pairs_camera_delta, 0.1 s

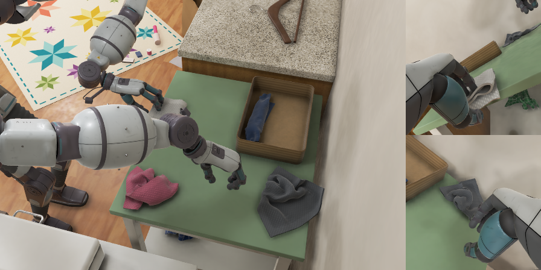R 55 129 1152, 0 65 76, 99 11 -10, 34, tips 21 31 153, 30 85 154, 6 85 154. L -194 -101 1486, 54 59 59, -83 28 48, 42, tips 21 -27 153, 30 -89 155, 6 -89 154. Camera 1079, -1 -65 -76

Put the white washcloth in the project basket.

R: position x=+0 y=+0 z=+0 rotation rx=+0.0 ry=+0.0 rz=+0.2 grip=+1 thumb thumb_x=+0 thumb_y=+0 thumb_z=+0 index index_x=+0 index_y=+0 index_z=+0 middle middle_x=+0 middle_y=+0 middle_z=+0 | L: position x=+4 y=+2 z=+4 rotation rx=-0.4 ry=+1.0 rz=+0.0 grip=+6 thumb thumb_x=+0 thumb_y=+4 thumb_z=+0 index index_x=+0 index_y=-5 index_z=+0 middle middle_x=+0 middle_y=-5 middle_z=+0
